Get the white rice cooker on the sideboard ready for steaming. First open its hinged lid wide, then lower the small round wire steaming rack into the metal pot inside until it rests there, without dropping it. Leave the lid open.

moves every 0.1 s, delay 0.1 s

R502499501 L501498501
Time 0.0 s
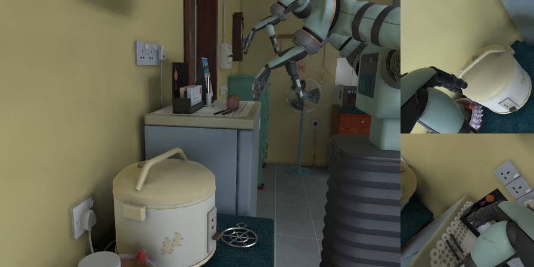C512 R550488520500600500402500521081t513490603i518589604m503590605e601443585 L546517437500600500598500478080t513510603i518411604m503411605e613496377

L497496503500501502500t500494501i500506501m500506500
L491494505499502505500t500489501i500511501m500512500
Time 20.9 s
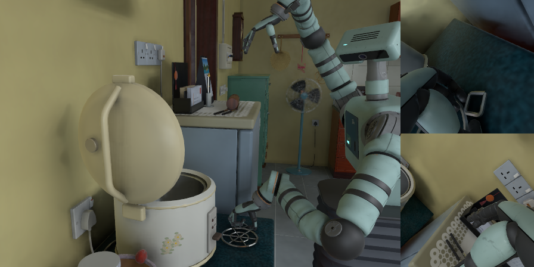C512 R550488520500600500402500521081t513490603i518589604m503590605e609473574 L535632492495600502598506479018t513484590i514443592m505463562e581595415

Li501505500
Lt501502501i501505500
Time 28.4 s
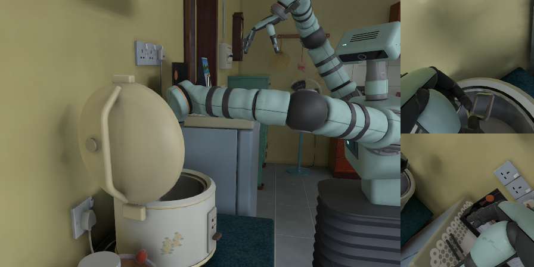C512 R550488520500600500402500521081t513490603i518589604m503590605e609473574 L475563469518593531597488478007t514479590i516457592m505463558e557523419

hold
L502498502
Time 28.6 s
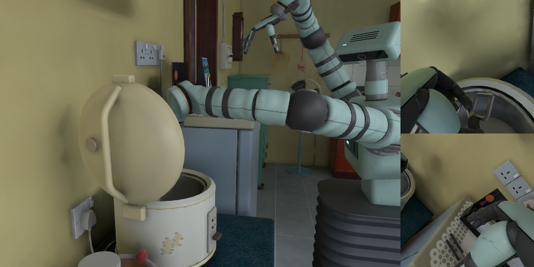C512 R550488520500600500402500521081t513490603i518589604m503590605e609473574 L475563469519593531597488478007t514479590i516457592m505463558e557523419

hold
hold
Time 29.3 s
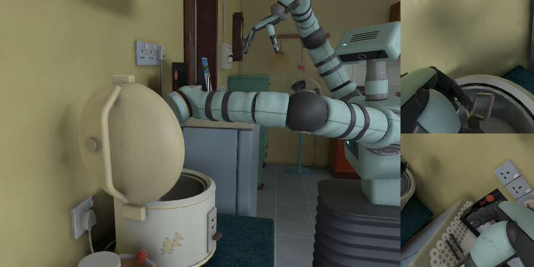C512 R550488520500600500402500521081t513490603i518589604m503590605e609473574 L475568469518593531597488478007t514479590i516457592m505463558e557524419

L502538501
L502538500
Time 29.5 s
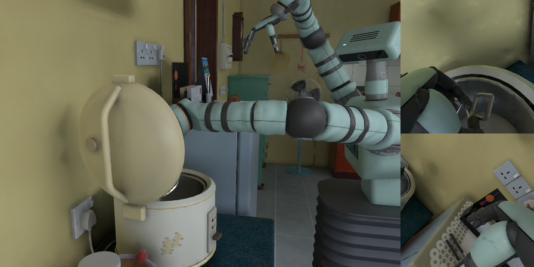C512 R550488520500600500402500521081t513490603i518589604m503590605e609473574 L475576469519593531597488478007t514479590i516457592m505463558e556528418

L502538500
L502537501e494519505
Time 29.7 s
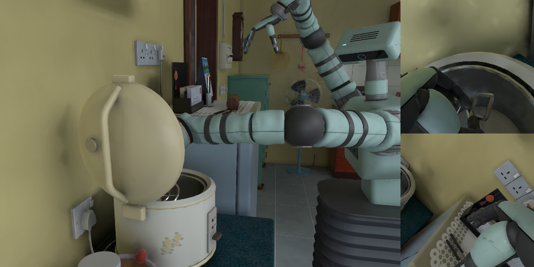C512 R550488520500600500402500521081t513490603i518589604m503590605e609473574 L475585469519593531597488478007t514479590i516457592m505463558e556532418

L501533501e495517506
L501528501e496515506
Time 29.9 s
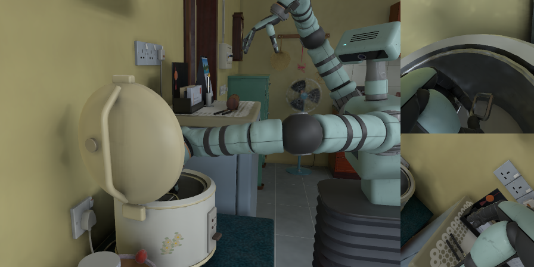C512 R550488520500600500402500521081t513490603i518589604m503590605e609473574 L475594469519593531597488478007t514479590i516457592m505463558e555536418

L502522501
L502516500
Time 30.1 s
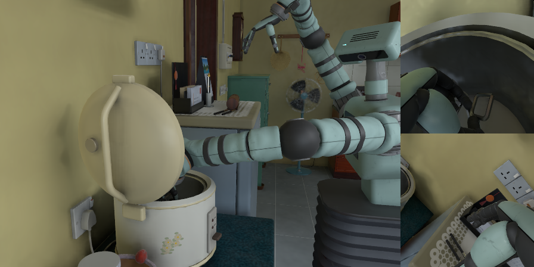C512 R550488520500600500402500521081t513490603i518589604m503590605e609473574 L475601469519593531597488478007t514479590i516457592m505463558e554539419

L502514500
L502514501
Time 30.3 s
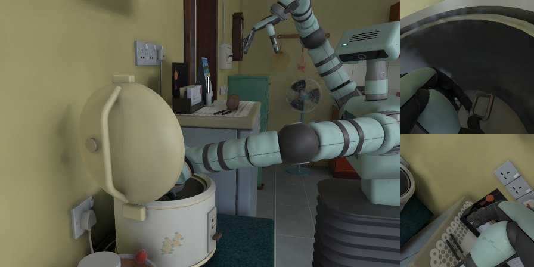C512 R550488520500600500402500521081t513490603i518589604m503590605e609473574 L475605469519593531597488478007t513479590i516457592m505463558e554542420

L501514501t501498499m500500501
L501514501
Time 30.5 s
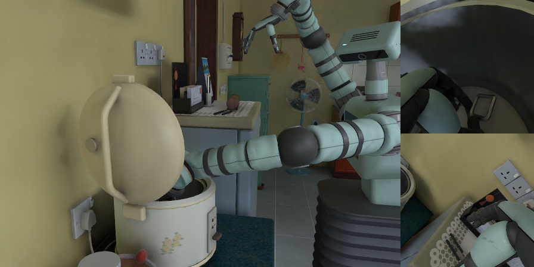C512 R550488520500600500402500521081t513490603i518589604m503590605e609473574 L475608469518593531597488478007t513479590i516457592m505463558e554544420

L502513501m500500499
L502512500t500498499
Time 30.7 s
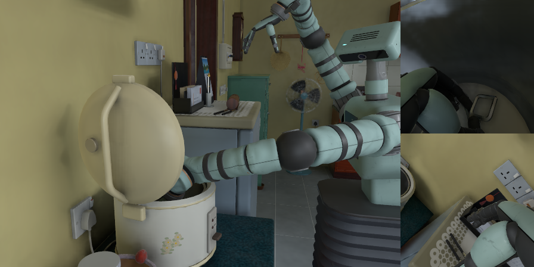C512 R550488520500600500402500521081t513490603i518589604m503590605e609473574 L475612469518593531597488478007t514480591i516457592m505463558e554546421

L501506500
hold
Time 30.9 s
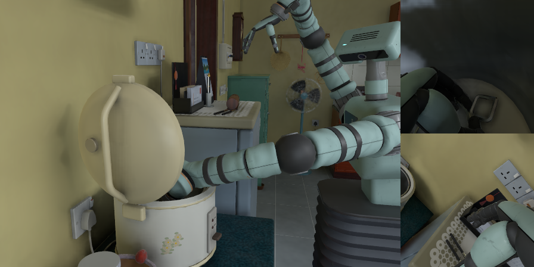C512 R550488520500600500402500521081t513490603i518589604m503590605e609473574 L475615469518593531597488478007t514480591i516457592m505463557e554548421

hold
Lm500500501
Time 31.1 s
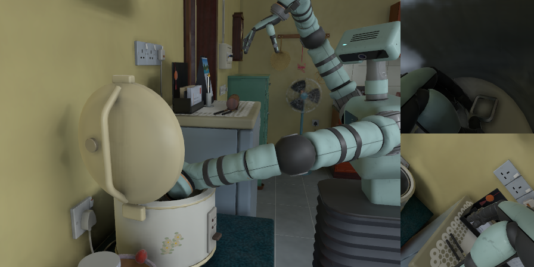C512 R550488520500600500402500521081t513490603i518589604m503590605e609473574 L475615469518594531597489478007t514480591i516457592m505463557e554548421

Li500503498
Lt500499499i500501499m500500501
Lt500501500i500499500m500500499
Lt500502500i500499500m500500499
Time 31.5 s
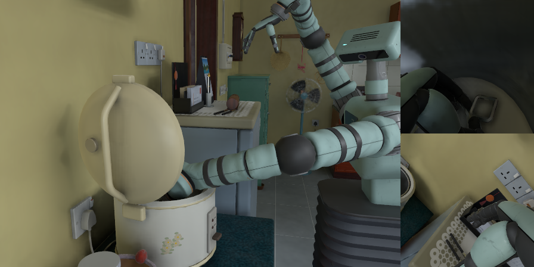C512 R550488520500600500402500521081t513490603i518589604m503590605e609473574 L475615469518594531597489478008t514480591i516456592m505463558e553548421

Lt500502500i500498500
L502499501t500502499i500497500
